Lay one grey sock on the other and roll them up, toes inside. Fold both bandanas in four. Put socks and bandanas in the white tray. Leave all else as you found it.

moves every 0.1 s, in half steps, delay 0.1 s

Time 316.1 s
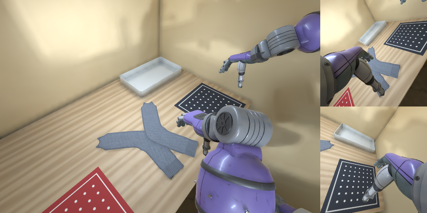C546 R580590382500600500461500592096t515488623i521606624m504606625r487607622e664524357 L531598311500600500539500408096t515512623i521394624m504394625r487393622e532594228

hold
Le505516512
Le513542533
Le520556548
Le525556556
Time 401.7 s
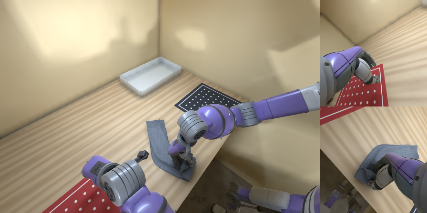C546 R529639305549584477424555535023t515528624i521566625m504565625r488566622e588606341 L456626290488599507587514454035t515479624i521428626m504429625r487427621e527607220

R481490508512500525500i501509500r500506500e506494523
R479488512515500531500i500507500
R479486510515500531500i500504500
R488482505515500531500i500499500
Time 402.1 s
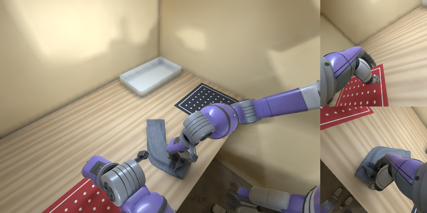C546 R524637307532593485415536540036t515522624i521575625m504572625r488572622e590606346 L456626290488599507587514454035t515479624i521428626m504429625r487427621e527607220

R500474500515500531500i500497500
R517468493515500531500
R529468485515498531500i500498500
R540478479515500531500
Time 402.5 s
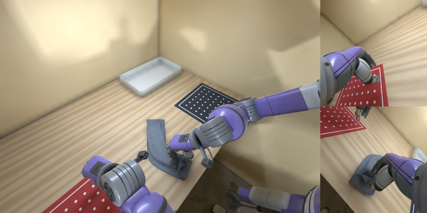C546 R524632307509600496410510542036t515522624i521573625m504572626r488573622e595608348 L456626290488599507587514454035t515479624i521428626m504429625r487427621e527607220

R544490476513500531500
R548500474515500531500e536514507
R551506472515500531500
R548506474513500529500
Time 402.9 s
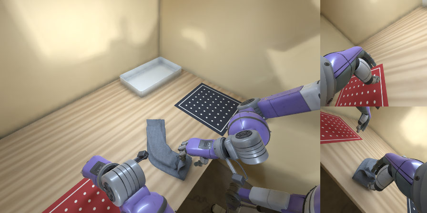C546 R533630302484598508411483541035t515522624i521572625m504572626r488573622e603611350 L456626290488599507587514454035t515479624i521428626m504429625r487427621e527607220

R544506476512500527500
R525504486509500517500
R507502495
hold
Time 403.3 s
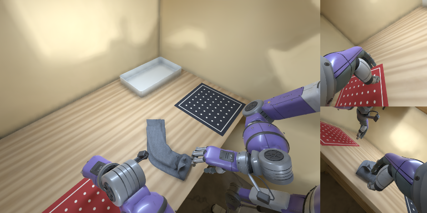C546 R540630299468594514415465539035t515522624i521572625m504572626r488573622e607613349 L456626290488599507587514454035t515479624i521428626m504429625r487427621e527607220

hold
hold
R504500500 B501501499
R508500497 B504502498
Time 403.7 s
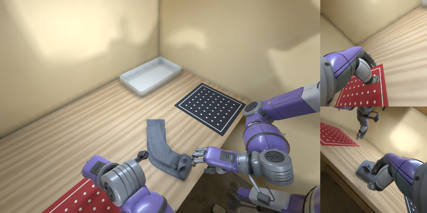C546 R541630299469594514415466540035t515522624i521572625m504572626r488573622e607613348 L456626290488599507587514454035t515479624i521428626m504429625r487427621e527607220

R512500495500498500500 B506504496
R515500493e502500502 B508505495
R519500490500498500500 B510506494
R523500490500498500500 B512506493
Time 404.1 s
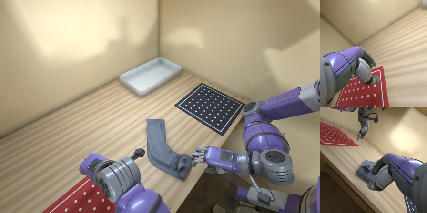C546 R540630298468594514415465540035t515522624i521572625m504572625r488573622e605614349 L453626293488599507587514452035t515479624i521428626m504429625r487427621e522607222

R525502490500496498500 B513507492
R523502490 B512507493
R523500490500498500500 B512507493
R525500490500498500500 B511507493
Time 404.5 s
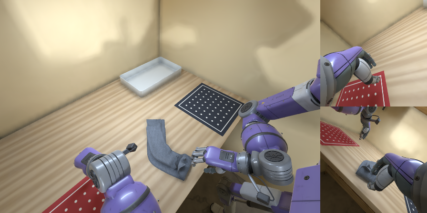C546 R540630299469594514415466540035t515522624i521572625m504572625r488573622e604615349 L447626298488599507586514450035t515479624i521428626m504429625r487427621e515607225

R521500492500498500500 B510506494
R517500491500498500500e502500502 B509505495
R515500493500498500500 B507504496
R508500497 B504502497
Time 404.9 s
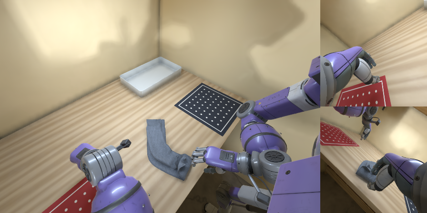C546 R540630299469594514415466540035t515522624i521572625m504572626r488573622e602615350 L443626301488599507585514449035t515479624i521428626m504429625r487427621e510607227

hold
hold
hold
hold
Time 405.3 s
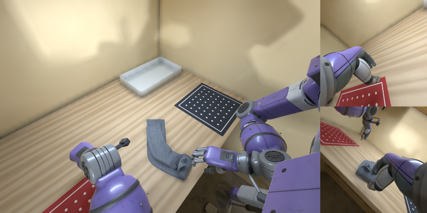C546 R540630299469594514415466540035t515522624i521572625m504572626r488573622e602615350 L443626301488599507585514449035t515479624i521428626m504429625r487427621e509607227

hold
R484510501500502500500e507506491
R470520499500504500500e514512479
R464524499500504500500e514514473
R464524501500504500500e512514473
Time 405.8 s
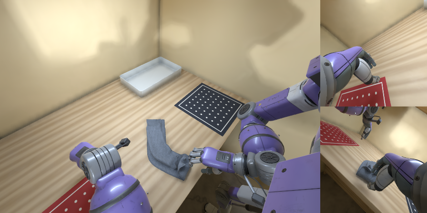C546 R536633299469594515416466542035t515522624i521572625m504572626r488573622e604617346 L443626301488599507585514449035t515479624i521428626m504429625r487427621e509607227

R468524503500504500500e506508482
R474526502e499502492
R482526502e498500500
R490526503e502500502
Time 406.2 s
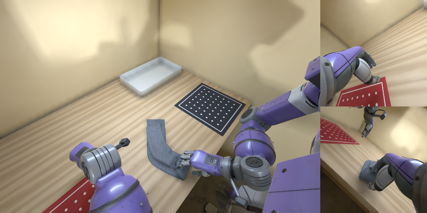C546 R530639299470594516416466543035t515522624i521572625m504572625r488573622e604618344 L443626301488599507585514449035t515479624i521428626m504429625r487427621e509607227

R496516504
hold
hold
Rt500501501i500498501m500497500r500497500
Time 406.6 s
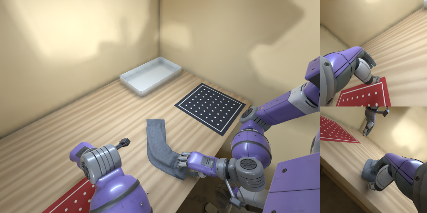C546 R529641299470594516416466543034t515523624i521572625m504572625r488573622e605618344 L443626301488599507585514449035t515479624i521428626m504429625r487427621e509607227

Rt500503501i500496501m500495500r500495500
Rt500504500i500495500m500495500r500495500
R500506502t500505500i500493500m500494500r500495500
Rt500505500i500493500m500494500r500495500
R500502500i500494500m500494500r500494500
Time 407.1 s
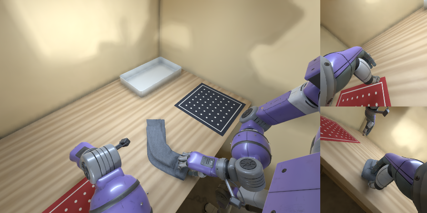C546 R528642300470594516416466543022t515528624i521565626m504565626r488566622e605618344 L443626301488599507585514449035t515479624i521428626m504429625r487427621e509607227

Rt500504500i500493499m500494499r500494500
Rt500504500i500493500m500494500r500494500
Rt500504500i500494500m500495500r500494500
Rt500505500i500494500m500495500r500494500
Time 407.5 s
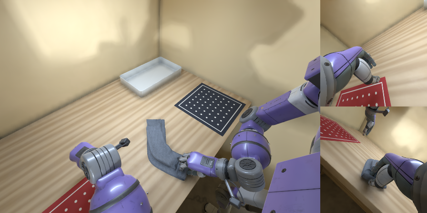C546 R528642300470594516417466543010t515533624i521557626m504558626r488559622e605618344 L443626301488599507585514449035t515479624i521428626m504429625r487427621e509607227

Rt500505500i500493499m500494499r500494500
Rt500505500i500493499m500494500r500494499
Rt500506500i499493499m500494500r500494499
Rt500508499m500494499r500495500
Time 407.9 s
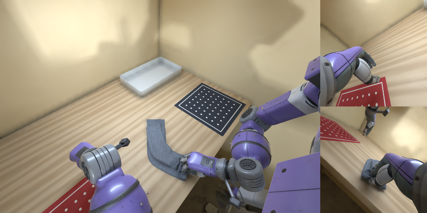C546 R528642300470594516417466543002t515535625i522552626m504553626r488551622e605618344 L443626301488599507585514449035t515479624i521428626m504429625r487427621e509607227

R500502500t500506499i499496499m500497499
Rt501515495i499492497m501495497r500498500
Rt502522492i499488495m501493496
Rt502526490i498484494m501492496
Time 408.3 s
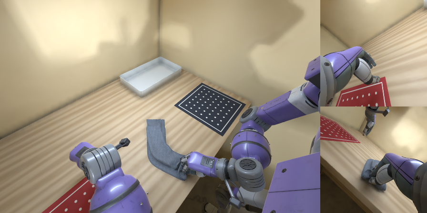C546 R528642299470594516417466543000t515536626i522551626m504551626r487547622e605618344 L443626301488599507585514449035t515479624i521428626m504429625r487427621e509607227

hold
R500502500
hold
R500504500
hold
R500504500
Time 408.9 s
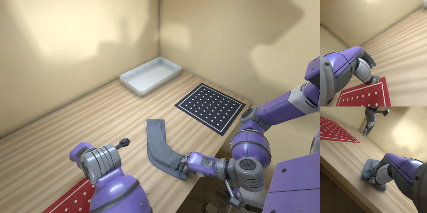C546 R529642299470594516417466543000t515536626i521550626m504551626r487547622e605618344 L443626301488599507585514449035t515479624i521428626m504429625r487427621e509607227

R500506500
hold
hold
R500508500
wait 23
R492492505491504487500
R483476511484508476500
R477468512482508472500
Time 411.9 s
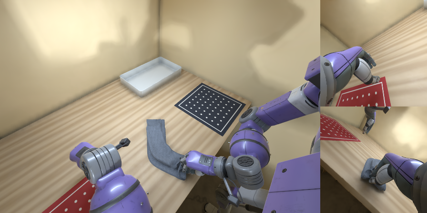C546 R527640300479597511415476548000t515536626i521550626m504551626r487547622e602618343 L443626301488599507585514449035t515479624i521428626m504429625r487427621e509607227

R475468514480508472500t503526490e453492488
R470472517480508472500
R466478521481508470500
R462484523479508470500
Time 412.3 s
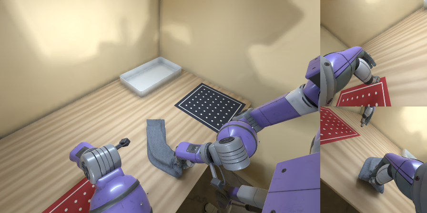C546 R522634304501600497416503554000t515536626i521550625m505550626r487547622e592616339 L443626301488599507585514449035t515479624i521428626m504429625r487427621e509607227

R460492523480508472500
R458500524480508472500
R462510523480506472500e452474502
R462516523480506472500e450468516
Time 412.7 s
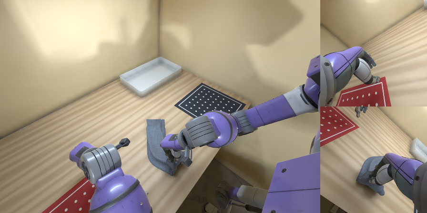C546 R514634308523595481423530556000t514536626i521550625m505550626r487547622e581612337 L443626301488599507585514449035t515479624i521428626m504429625r487427621e509607227

R462520523480508472500e452466518
R462524523482508472500e454464516
R464524521484508476500e459464512
R479516512489506487500e475478508
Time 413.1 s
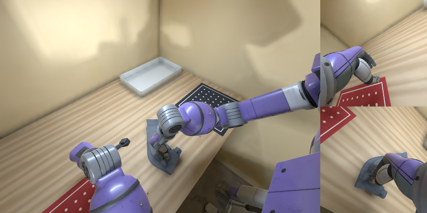C546 R506638312541585466435553555000t514536626i521550625m505550626r487547622e571604340 L443626301488599507585514449035t515479624i521428626m504429625r487427621e509607227

R493506505496502496500t503526490
Rt502518493i499493497m500499498r500505500
Rt501504497i500506500m499508499r499514501
Rt501494499i500514500m500512500r500516500
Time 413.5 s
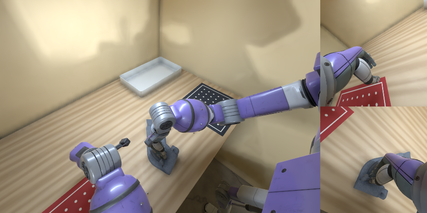C546 R505639313542584465436555554000t514537625i521552626m504552625r487553622e570603341 L443626301488599507585514449035t515479624i521428626m504429625r487427621e509607227

Rt501491499i500515499m500514500r501510500
Rt500490500i500512499r501507499
Rt500496500i500504500m500504500
hold
